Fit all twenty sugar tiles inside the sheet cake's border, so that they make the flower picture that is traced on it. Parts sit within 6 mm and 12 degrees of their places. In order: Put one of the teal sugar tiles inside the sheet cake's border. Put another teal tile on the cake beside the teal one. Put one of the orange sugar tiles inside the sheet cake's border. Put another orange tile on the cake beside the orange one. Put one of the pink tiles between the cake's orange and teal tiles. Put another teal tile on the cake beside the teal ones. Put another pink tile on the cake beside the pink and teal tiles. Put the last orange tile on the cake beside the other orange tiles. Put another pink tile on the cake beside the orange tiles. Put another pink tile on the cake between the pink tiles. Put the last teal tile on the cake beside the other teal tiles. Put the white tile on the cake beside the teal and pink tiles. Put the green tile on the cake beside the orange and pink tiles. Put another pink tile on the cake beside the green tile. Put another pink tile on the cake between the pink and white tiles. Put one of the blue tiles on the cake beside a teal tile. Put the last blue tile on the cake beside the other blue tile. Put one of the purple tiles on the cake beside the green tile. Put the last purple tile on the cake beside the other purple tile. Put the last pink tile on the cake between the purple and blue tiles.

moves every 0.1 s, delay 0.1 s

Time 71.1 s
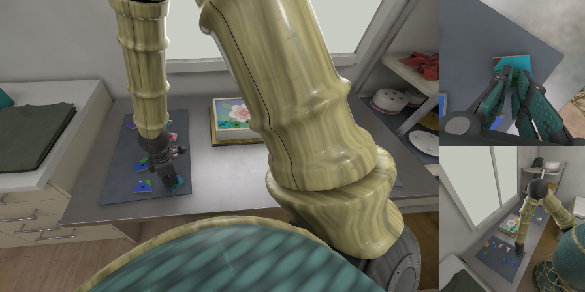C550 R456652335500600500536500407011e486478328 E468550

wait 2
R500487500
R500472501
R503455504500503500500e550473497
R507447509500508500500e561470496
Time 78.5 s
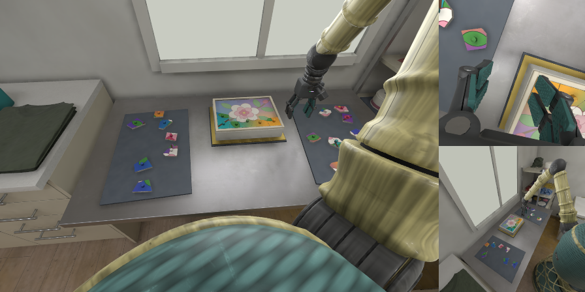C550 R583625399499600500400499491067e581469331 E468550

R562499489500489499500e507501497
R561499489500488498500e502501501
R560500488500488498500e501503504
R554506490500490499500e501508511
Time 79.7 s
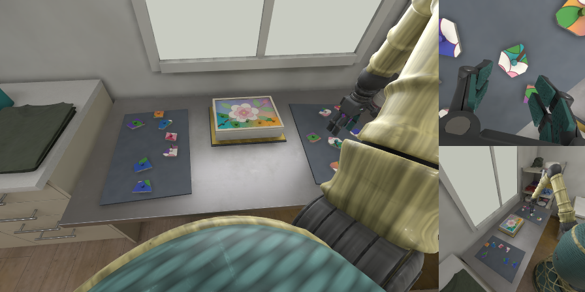C550 R629639391500600500408500462067e594479337 E468550

hold
R500507498500500500463
R501516496
R502524496
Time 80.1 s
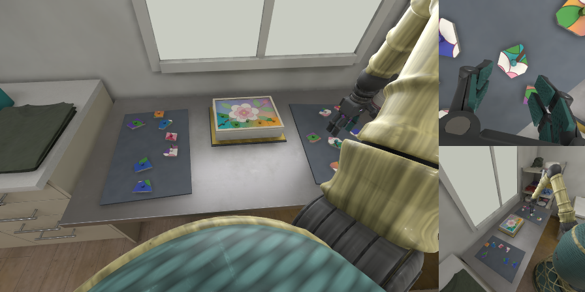C550 R630641390500600500408500462059e594480338 E468550

R502526497
R501522498
R500514499
R499506499
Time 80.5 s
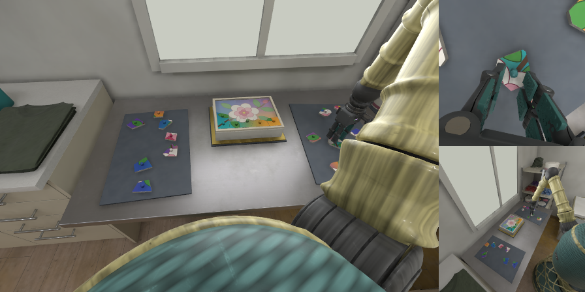C550 R630651389500600499408499462030e598486342 E468550

R499501499
hold
R499499500500500500479
hold
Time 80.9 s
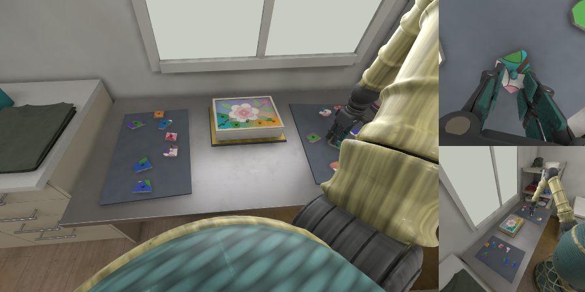C550 R630652389500600500408500462030e599488343 E468550

hold
hold
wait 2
R499488499
R499474500
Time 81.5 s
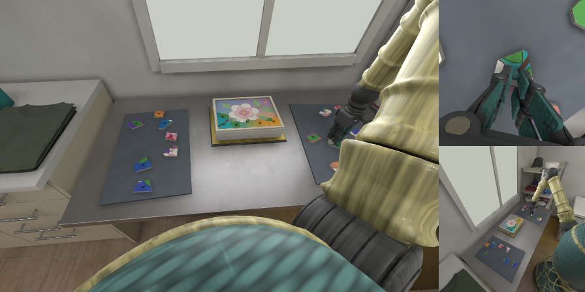C550 R630652389500600500408499462011e599488343 E468550

R496456500
R490446500500502499500
R475448504500506499500
R459459508500510500500
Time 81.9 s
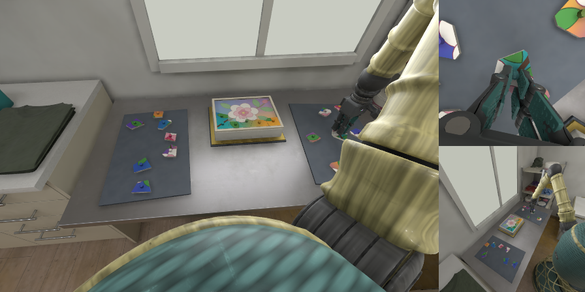C550 R628637389500600500407500463011e590477334 E468550

R447475511500513500500
R442489512500515500500
R440499514500516500500
R442503516500516501500
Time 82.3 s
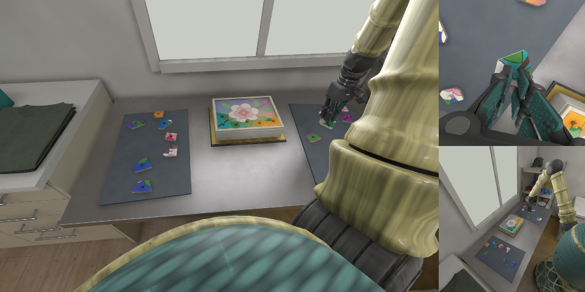C550 R611624393501600500403501478011e570469334 E468550

R443504516500516502500e449502513
R441501514500516501500e447503510
R437499513500516500500e447504506
R437499513500516501500e448505503
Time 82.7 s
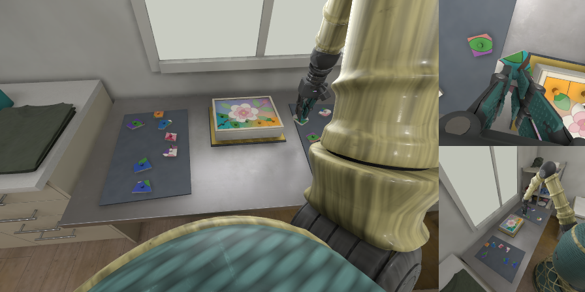C550 R583625400500600500400500504011e547469340 E468550

R439499514501516501500
R441501515501515501500
R440500514500516501500
R440499513500516501500
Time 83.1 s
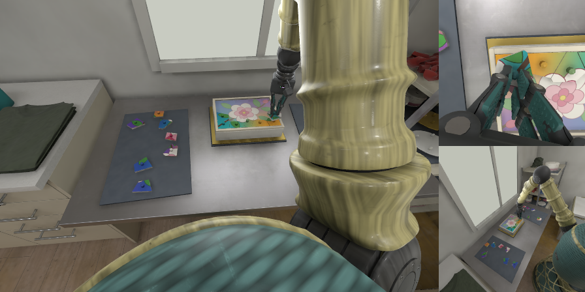C550 R557625406500600500404500527011e524472341 E468550

R440499513501516501500
R441501514501515501500
R449506511500513501500
R460511509500510500500
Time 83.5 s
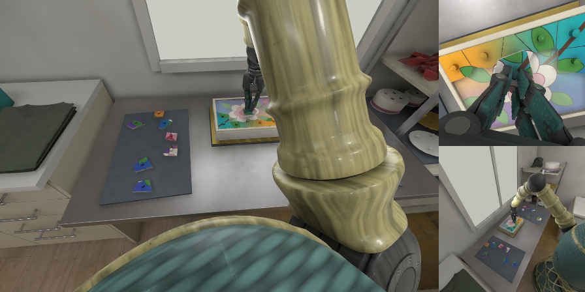C550 R535625411500600500412500547011e502478338 E468550

R478517505500506500500e481516507
R491520503e494512511
R499513501e502506509
R501505500500500501500e503501504
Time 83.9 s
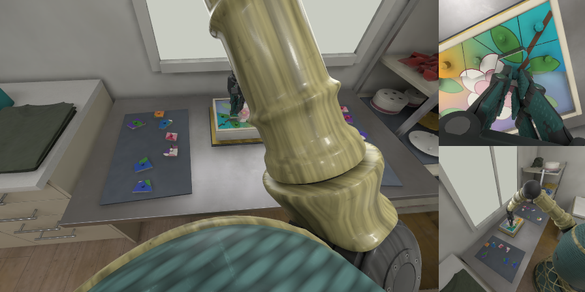C550 R521631415501600500418501558011e492485340 E468550

Re502499500
hold
R501499500
R501500499
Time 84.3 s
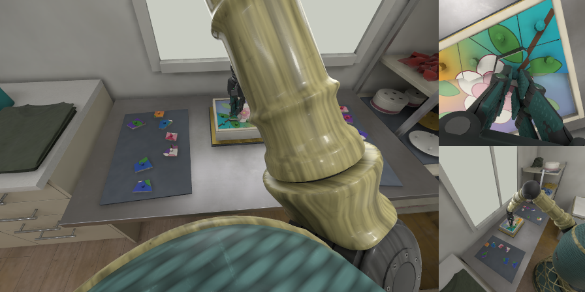C550 R521633415500600500418500558011e492485341 E468550

R501502499
R500505499
R500507499
R500506498
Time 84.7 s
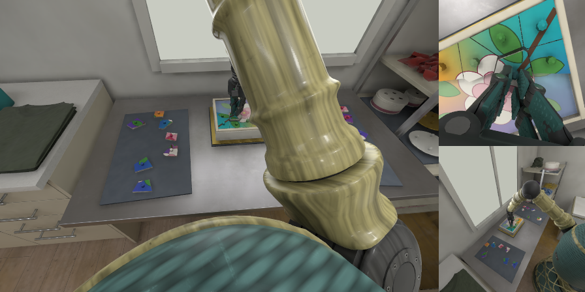C550 R521633415500600500418500558011e493485342 E468550

R500503497
R500502498
R500503499
hold
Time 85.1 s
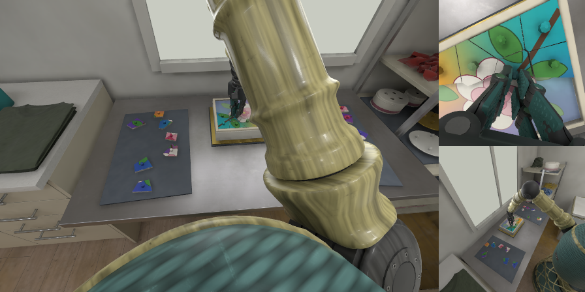C550 R521636414500600500418500558011e493486343 E468550

hold
R500501500500501500510
hold
hold
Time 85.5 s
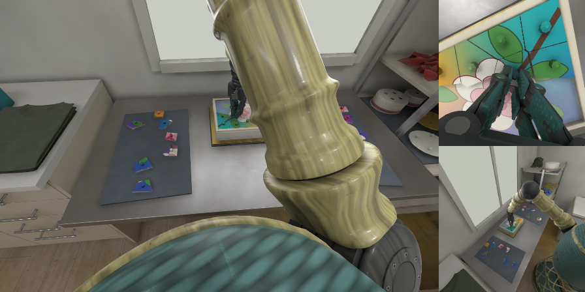C550 R521636414500600499419500558012e493486343 E468550

hold
R500497499
R500486499
R497475501501499500500
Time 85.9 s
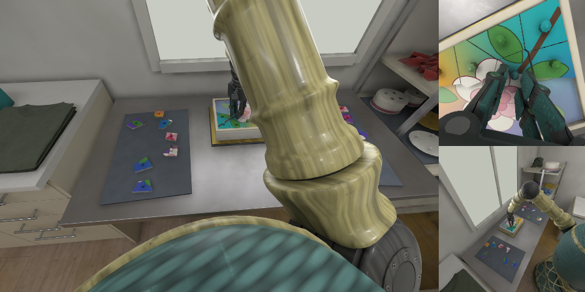C550 R521636414500600499419500558021e493486343 E468550

R483471504501497500500
R468475508500495500513
R452486513499493500500e472506486
R442496516500492500526
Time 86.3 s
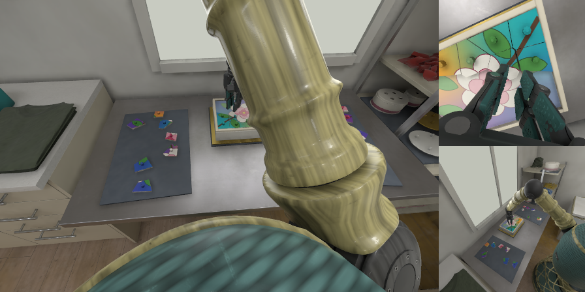C550 R515626416500600500417500555022e489482336 E468550

R438501516500492500500
R438500516500491500515
R438500517500491500500e481515499
R437501517500491501508e490512504
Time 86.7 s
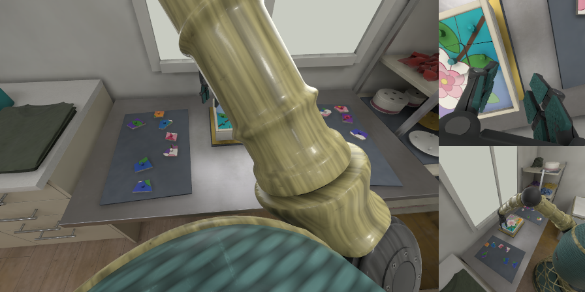C550 R489625423500600500410500544060e476489333 E468550

R437500517500491501500e491513505
R438500516500491501500e495512509
R437500516501491501500e494515510
R437500517501491501500
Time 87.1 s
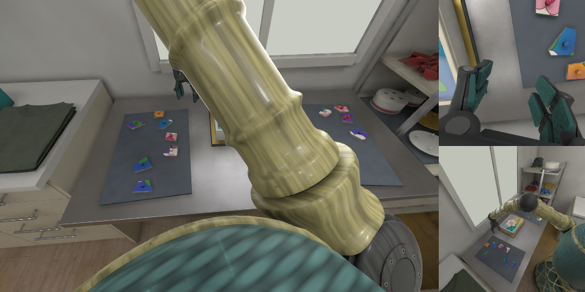C550 R463625430501600499405501532068e471495335 E468550

R438501517500491501500e491523513
R440503517500491501500e495524517
R448514516501492501500e491530518
R458527512501494501500
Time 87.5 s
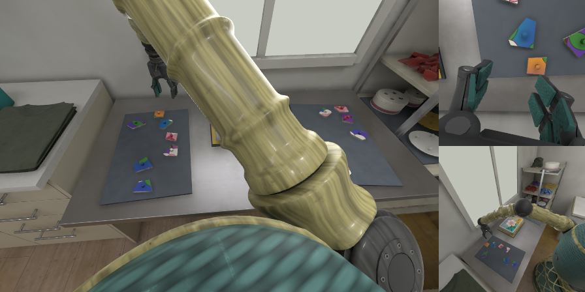C550 R436625437501600499402501519068e467505341 E468550

R474532506500496501500
R490528503
R500516501501500501500
R500506500
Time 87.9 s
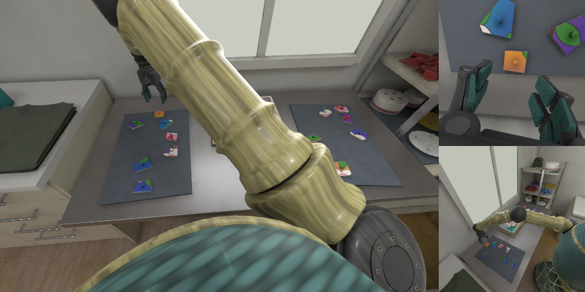C550 R424636440500600499401501512068e464518346 E468550

R500500500
hold
hold
hold
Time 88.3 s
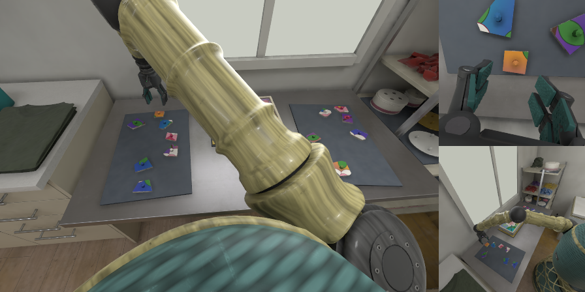C550 R424638441500600500401500513068e463518346 E468550

hold
hold
hold
R500507498500500500463
R498516497
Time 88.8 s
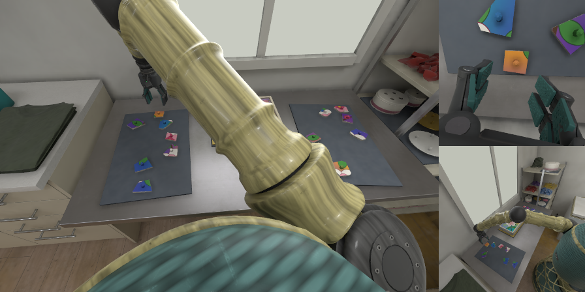C550 R424639441500600500401500513067e463518346 E468550

R498524496
R498528497
R499524498
R500516499
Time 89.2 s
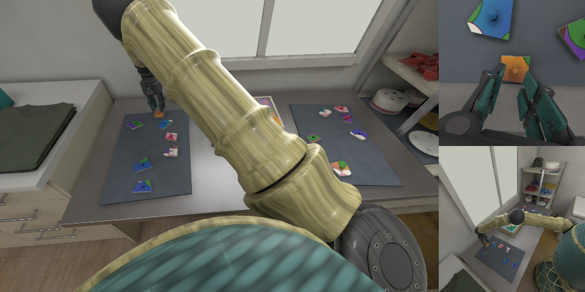C550 R423649440500600500401500513031e462523348 E468550

R500507499
R500502499
hold
R500500500500500500479
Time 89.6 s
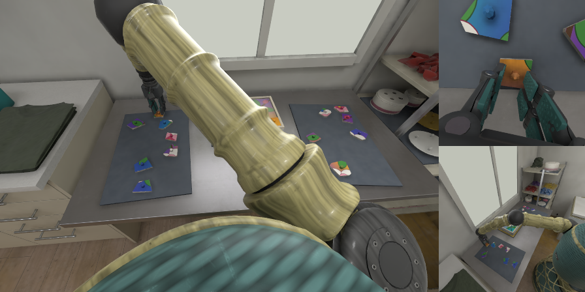C550 R423652439500600500401500513031e461526349 E468550

hold
hold
hold
hold
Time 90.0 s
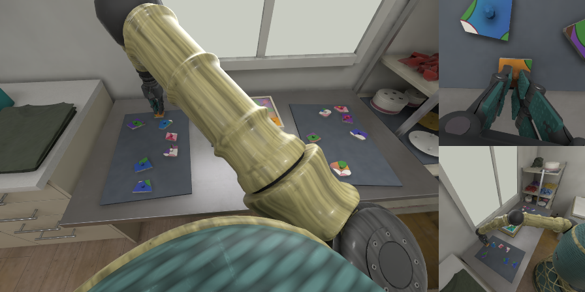C550 R423652439500600500401500513012e461526349 E468550

hold
R500499500500500500497
hold
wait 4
R500488500
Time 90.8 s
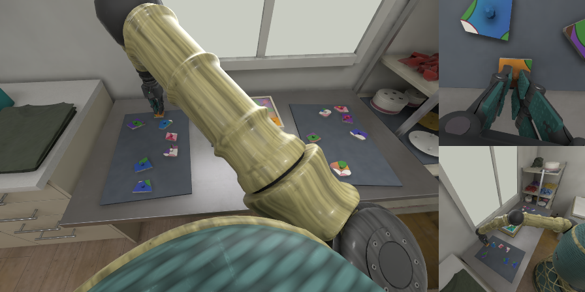C550 R423652440500600500401500513011e461526349 E468550

R500474500
R503457499
R509448497
R524450497e513462485
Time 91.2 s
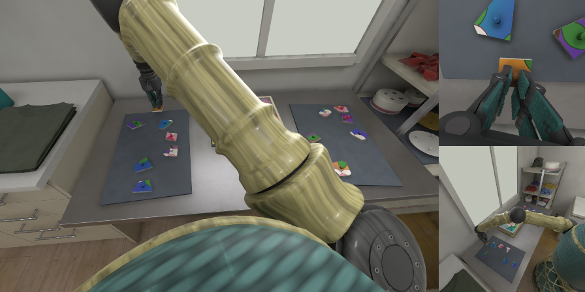C550 R424639439500600500401500513011e463519347 E468550

R540461495
R552478493
R558491492500499499500
R560498492
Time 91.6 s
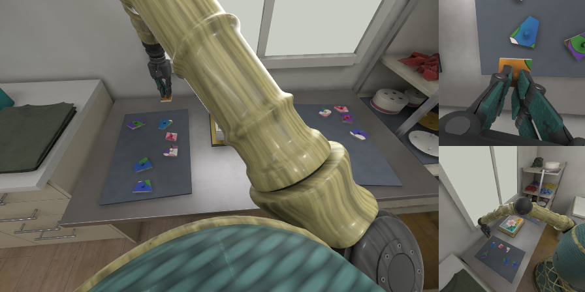C550 R442625437499600500401499513011e470503342 E468550

R561499492499499500500
R563500491
R563500491
R562499492500500499500
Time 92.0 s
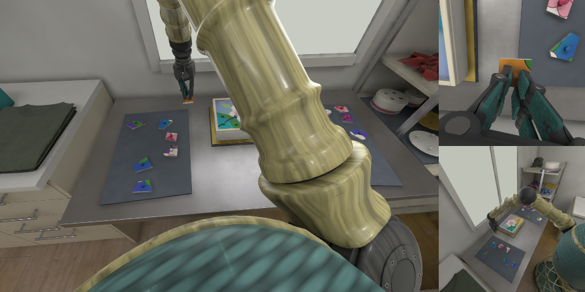C550 R468625433499600500401499511011e484492343 E468550

R561499492e529484502
R562499491500499499500
R561500491
R562499492
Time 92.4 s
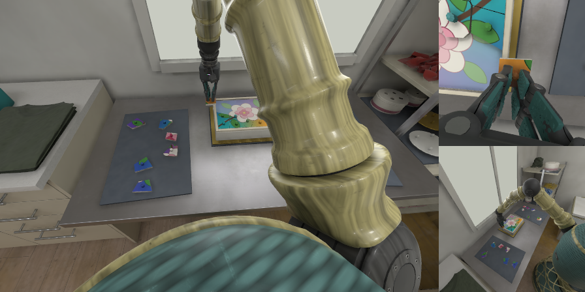C550 R495625429499600500401499510011e498484344 E468550

R561499492
R561499491
R561499491499499499500
R561500491
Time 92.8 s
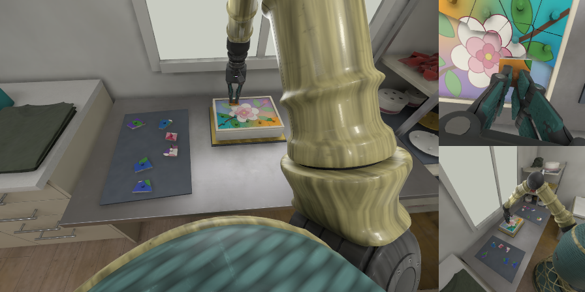C550 R521625425499600500401499510011e515478346 E468550

R561500492
R561500491
R560499492
R551505492500499499500
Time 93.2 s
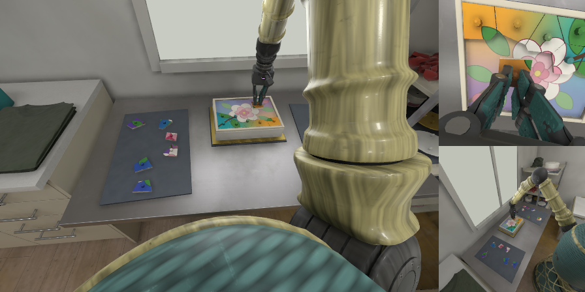C550 R547625422499600499400499509011e533475347 E468550

R540511494
R523517497
R509519499e503510512
R500513499e497507509
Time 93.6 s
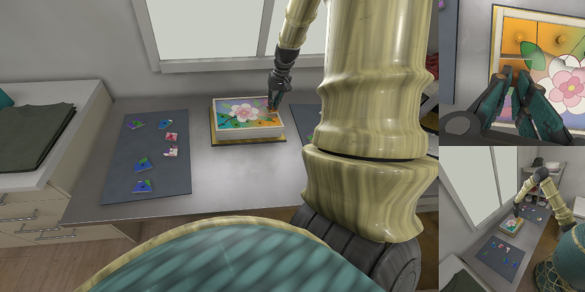C550 R562631420500600499400500508011e545477349 E468550

Re497503503
hold
hold
hold
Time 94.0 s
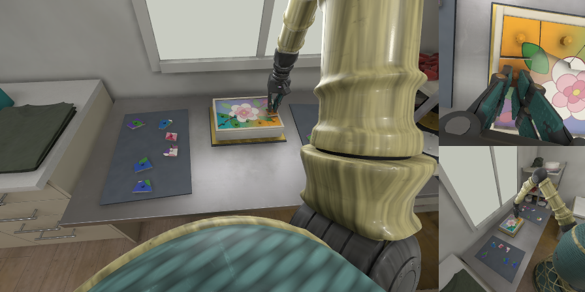C550 R562633420500600500400500508011e545479351 E468550

hold
R498500500
R497500501
hold
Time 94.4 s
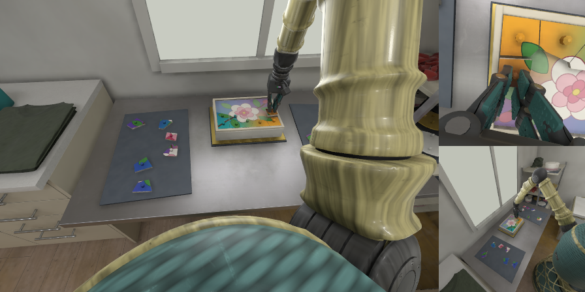C550 R561633420500600499400500508011e545479351 E468550

R500499500
R501499499
hold
R500500499
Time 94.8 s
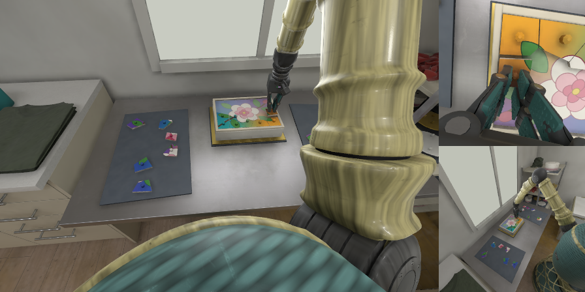C550 R561633420500600499400500508011e544479351 E468550

R501501499
R501503499500501500500
R501505499
R500505499
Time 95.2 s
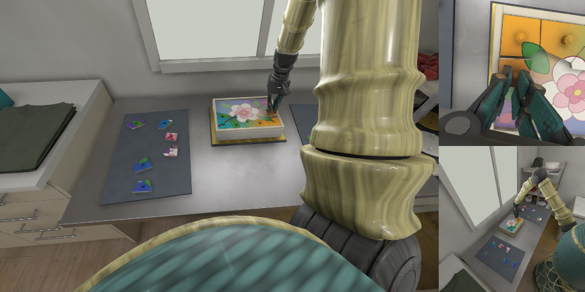C550 R562634420500600500400500509011e545479352 E468550

R501504498
R502502498
R501502499
R501502500
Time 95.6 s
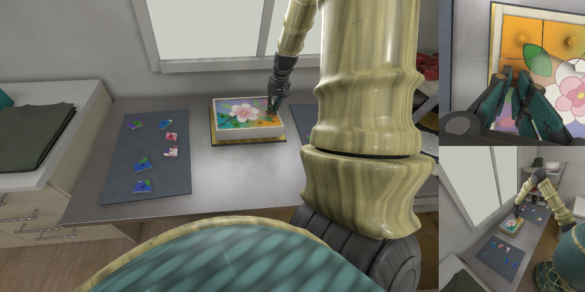C550 R562636419500600499400500509011e545480352 E468550

R500502500
hold
hold
hold
R501499499500500500510
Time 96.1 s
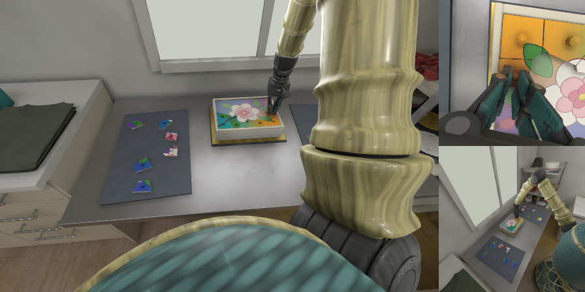C550 R562637419500600499400500509011e546481353 E468550

hold
hold
R499499500
R499493500
